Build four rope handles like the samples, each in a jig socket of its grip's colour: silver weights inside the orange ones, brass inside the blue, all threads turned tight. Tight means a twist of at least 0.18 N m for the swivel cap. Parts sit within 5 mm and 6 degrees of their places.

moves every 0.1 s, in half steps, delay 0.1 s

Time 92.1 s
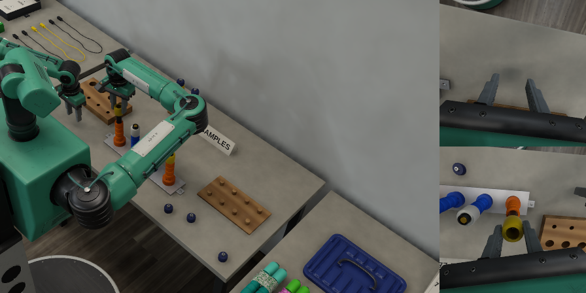C545 R445827610500600498412501548034e509764542 L397860631500600500424500565046e307782634

R500536498502520500500
R500538498502516500500
R500532498500512500500
R501520496500510500500
R499510496500510500512
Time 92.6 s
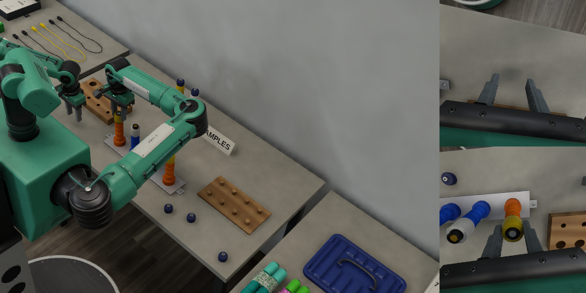C545 R445835610500600499420500560034e509768543 L397860631500600500424500565046e307782634

R499502496500508500500
hold
R500498498
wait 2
R500496498 L501498496
R500482498 L505498489
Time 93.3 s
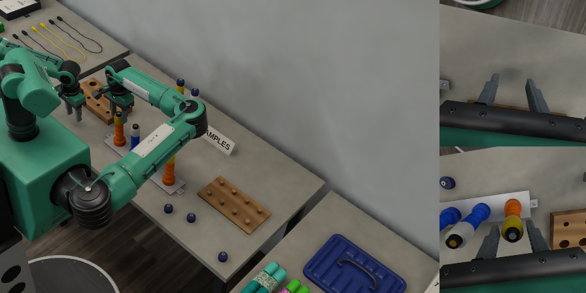C545 R445836610499600499422500563046e509768543 L397860631500600500424500565046e307782634

R501464496 L512498476
R501452494 L523498458
R506448491 L533496440
R524454471 L540496430
R544466447500498500500 L545496425
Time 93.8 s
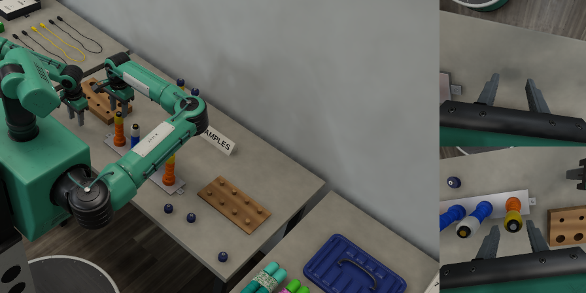C545 R445826609499600499422500563046e511763540 L402860622500600500424500565046e315783638

R562478425 L549496419
R571486414 L551496420
R571494410500498498500e570492416 L550496424e589506522
R571498410e565494413 L552496424e596504520
R571502410500498500500e562500408 L553494427e601506517
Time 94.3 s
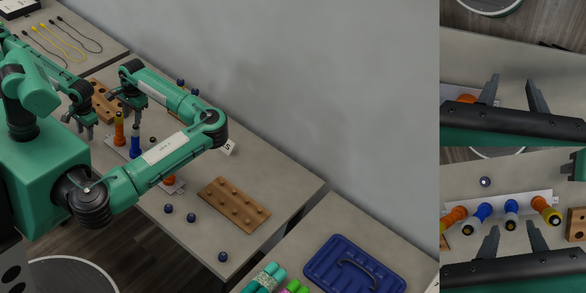C545 R462822589500600499421500561046e529760520 L415859602500600500424500565046e337785645

R571504410500496500500 L555496427e603514509
R573508411 L557494428e606512503
R571510410 L559494428e608512498
R571512410500498500500 L560496430e609508492
R571514412500496500500 L560496432
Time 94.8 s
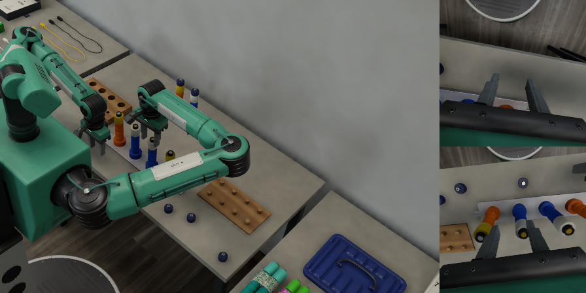C545 R481824567500600500420500560046e542762493 L430858584500600500424500565046e365788645

R571518412 L562496433
R569516412499498498500e520518385 L563494435
R569520414499496498500e512516384 L563498437498500500500
R569520414 L565498438
R569524414500498500500 L566498440
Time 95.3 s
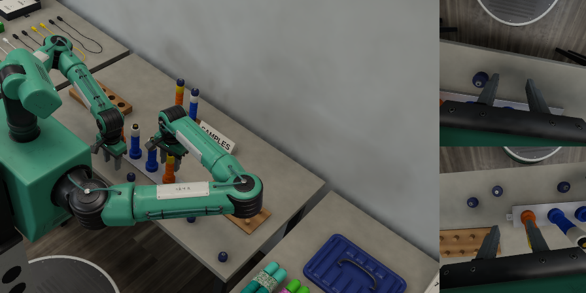C545 R500829544500600500418500557046e547768461 L447858568500600500424500565046e392791638

R567526413500498500500 L566496442
R566530415 L567498444e581500454
R566530417499496498500 L569498445
R566534417 L571498447
R566536417 L570500449
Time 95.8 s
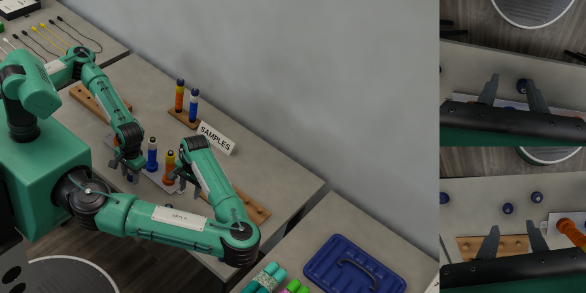C545 R518837522500600501416500555046e542776429 L465858553500600500424500565046e413792625

R563538421500498500500 L572500452
R563542421500496500500 L572502452
R562546423 L574504452
R560550424500498498500 L573504454e557504438
R557554428 L570504459e549498442
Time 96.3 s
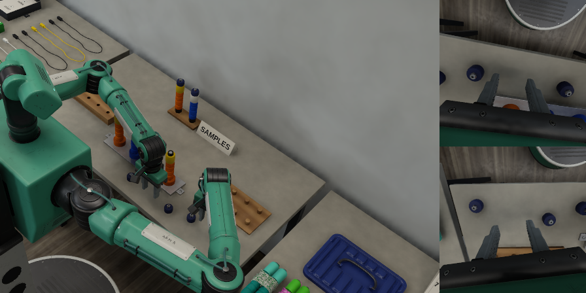C545 R535849502499600501415499553046e530781407 L485859540500600500424500565046e428794610

R552554432 L562502466
R539542450 L545502476
R524528469498498500500 L529502484
R510510486 L512500493
R501502496
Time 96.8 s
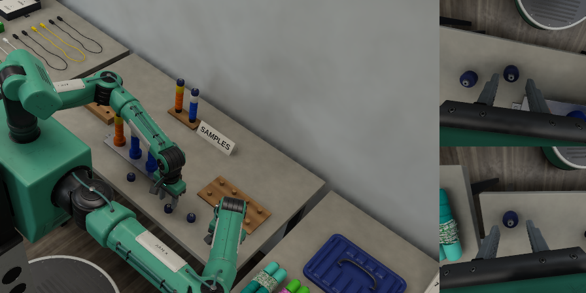C545 R546860488500600501414499552046e525782400 L498860533500600500424500565046e435795601

hold
hold
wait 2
R496496501 L496498501
R493496502
L496498501
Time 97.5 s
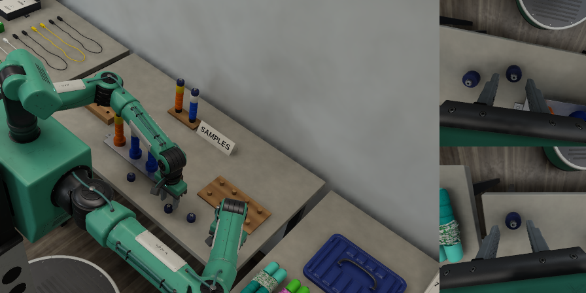C545 R546860488500600501414500552046e525782400 L498860533500600500424500565046e435795602

hold
hold
R500510500500500498500 L498514501
R500524500 L497528503
R500532500 L497536503
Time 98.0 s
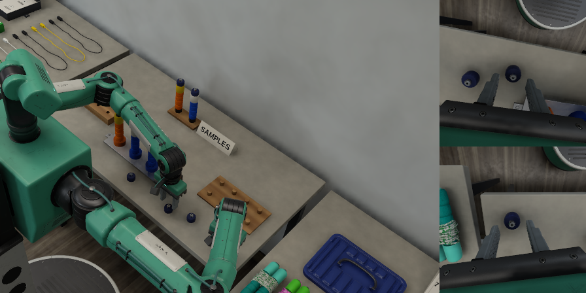C545 R546862489501600501415500552046e525782400 L497862534500600500424500565046e435796602

R498532500 L498534501
R498526500 L496526499
R498516500 L496518499
hold
hold
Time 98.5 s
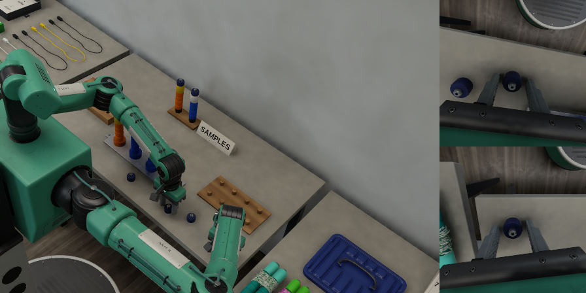C545 R546869489501600501414500552046e526782402 L497869534500600500424500565046e434800601

R498498501 L498498500
R498498501502500500479 L498498500500500500479
hold
hold
hold
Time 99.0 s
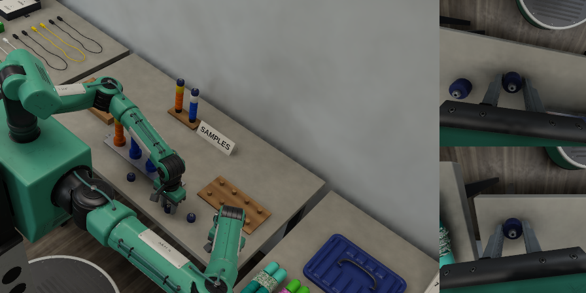C545 R546869489500600502414499552031e526782402 L497869534500600500424500565031e435800601

hold
R498498500500500498492 L498498500500500500492
hold
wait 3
R496490499 L496492501
R496474499 L496480501
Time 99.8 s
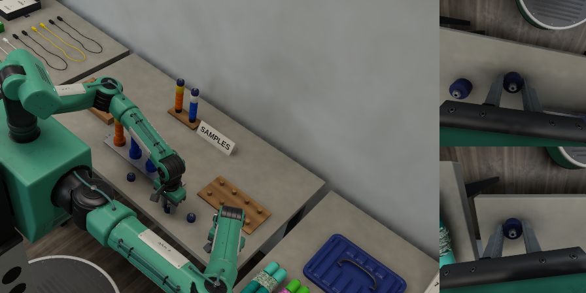C545 R547869489501600502414500552031e526782401 L497869534500600500424500565030e435800601

R492452506 L495460503500498500500
R486430517498498500500 L492438508500496500500e499464512
R473420535498494500500 L483424520500492500500
R458420554500488500500 L472420536500488500500
R448428568500482500500 L463424549500480500500
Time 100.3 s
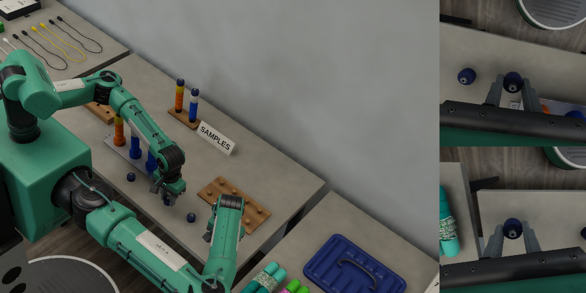C545 R543854493501600501413500549031e527782403 L495856537500600500421500562030e432791607

R443438574500476502500e544484564 L457430557500472500500e481480528
R440446578500474502500e547478575 L454438561500466500500e456468553
R439450580500472500500e548478582 L452442562498464500500e449460555
R437454579500472500500e545478593 L451446566500462500500
R437456581500472500500e543476601 L448448568500462502500
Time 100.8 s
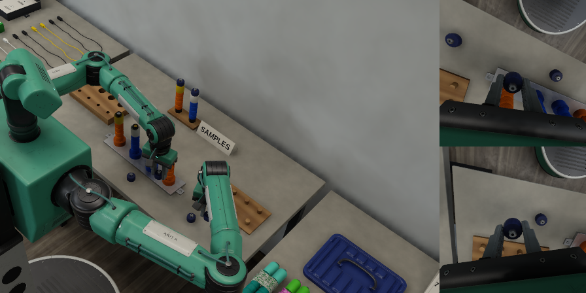C545 R528839513501600501404501529031e539777422 L484839552501600500408501538030e419783621

R437460581500472500500e538472606 L448454570500462502500
R434464583500470500500e533472609 L448456570500464500500
R436466585500470500500e526470613 L447460571500464500500
R436466585500472500500 L447460571500464500500
R436470585500472500500 L445466573500462502500
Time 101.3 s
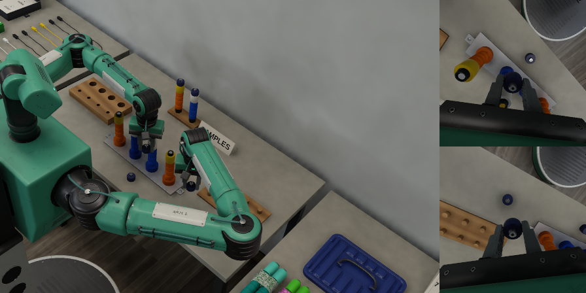C545 R512830535501600500400501503031e547769451 L472828570500600500400501505030e401778634

R434472585502472500500 L444470575500462500500
R434476585502472500500 L444474575500462500500
R434478585500472500500e489480619 L444478577502464500500e418488531
R433482587500472500500e482480621 L442484576501464502500e413488526
R433486587500472500500e476482616 L442490576500464500500
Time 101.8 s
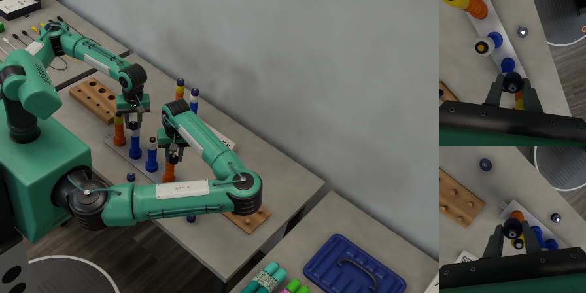C545 R495823557501600500402501478031e545763482 L458821590500600500404500472030e379774642

R433492587500474500500 L444500575500466500500
R434494583502478500500 L447506571500472500500
R446498569502484500500 L457510557500480500500
R461502548502490500500 L470510538500486500500
R479502526 L485506519502492500500
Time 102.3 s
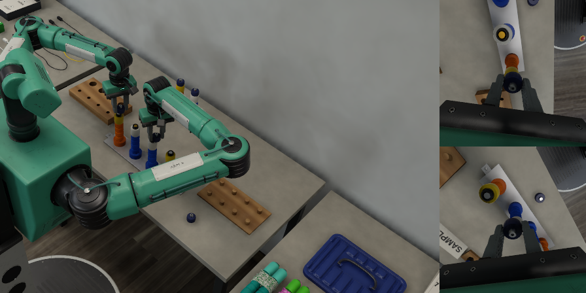C545 R480822578501600500409501460031e537763506 L445822608501600499414500449030e360776646

R492500508502498500500 L495502505
hold
R501498496
hold
hold
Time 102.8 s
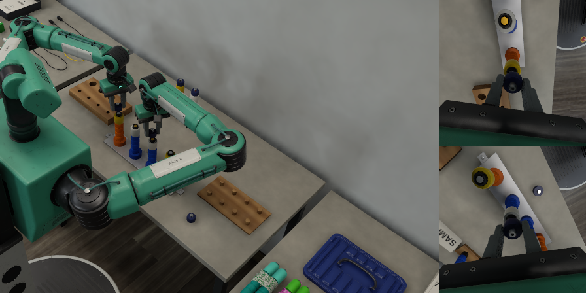C545 R478823580501600501409501458031e537763507 L443823609500600500415500447030e359777646

hold
R501500496 L503498497
hold
hold
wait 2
R500506498 L499508496
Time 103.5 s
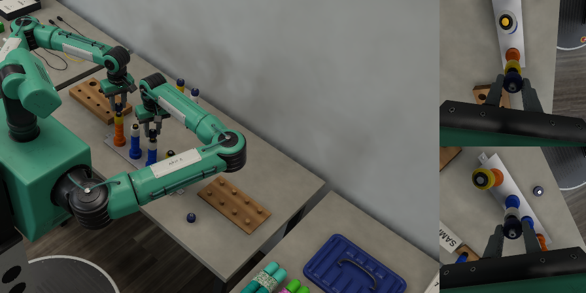C545 R478823580501600501409501458031e537763507 L444823609500600500415500447030e359777646

R502514499 L501518494
R502520499 L501522496
R500518498 L500520498
R499516498 L499514498
R499512498 L499510498
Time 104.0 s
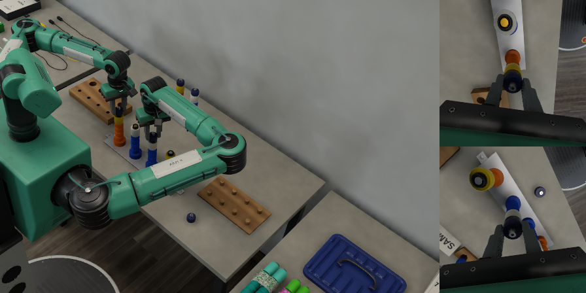C545 R478828580501600501409501458031e537765507 L444828609500600500415500447030e359779646

R499508498 L499508498
R500504498500508500500 L499506498500508500500
R500506498500546500500e500496500 L499506498500546500500
R500506498500588502500 L500506498500588502500
R499506498500612502500 L500506498500610502500e502502500
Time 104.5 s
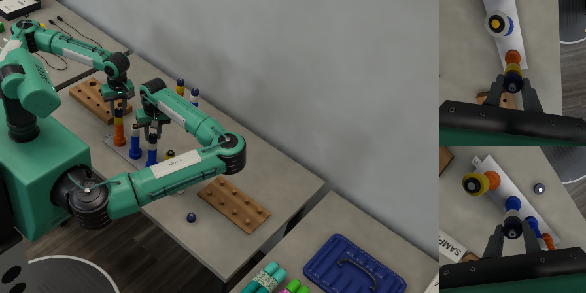C545 R478828580501600501401501488031e537765508 L444829609500600500403501475030e359780646

R499506498500616500500e498490501 L500506498500616502500
R499506498500618500500 L499506498500618500500
R499506498500618500500 L499506498500618500500
R500506498500618502500e498490501 L499506498500618500500
R500506498500616502500 L499506498502618500500
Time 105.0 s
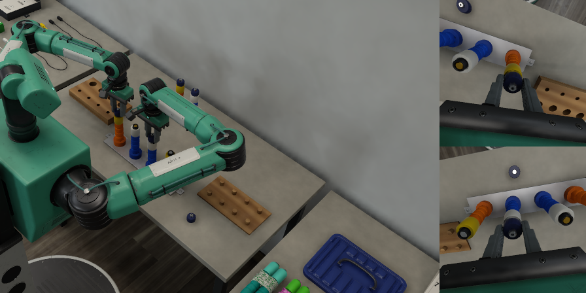C545 R478828580501600500439500579031e536761508 L444829609500600500429500570030e359780646

R499506498500616500500 L499506498502616500500e502502500
R499506498500616500500 L500506498500616500500
R499506498500616500500e496486501 L500506500500616502500
R499506498500618500500 L500504498500618500500
R499506498500618500500 L499504498500618500500e502500500
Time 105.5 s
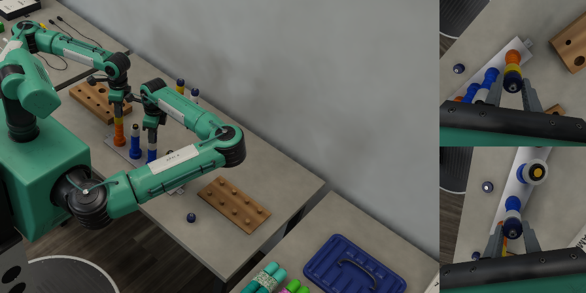C545 R479828580500600500536500593031e535757508 L444829609500600500524500597030e360781646

R499506498500618500500 L499504498502618500500
R499504498500618500500e493480502 L499504498502618500500
R499504498500618500500 L499504498502618500500
R499504498500618500500 L498504500500618500500
R499504498500618500500 L498504500500618500500
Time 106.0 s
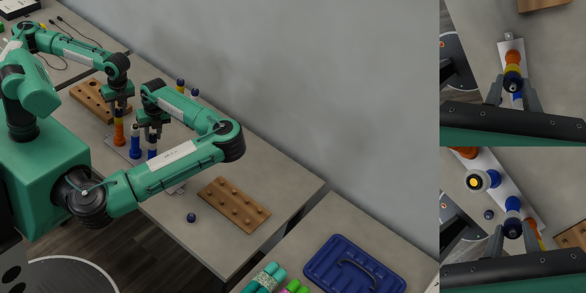C545 R479828580500600500599500515031e534752508 L444829609500600500596500528030e360781646

R499504498500616500500e491480504 L500502498502616500500e502500500
R499502498500616500500 L500502498502618500500
R499502498500616500500 L500502498500618500500
R497502497500618500500 L498502500500618500500
R497502497500616500500e486474507 L499500498500616500500e500500500
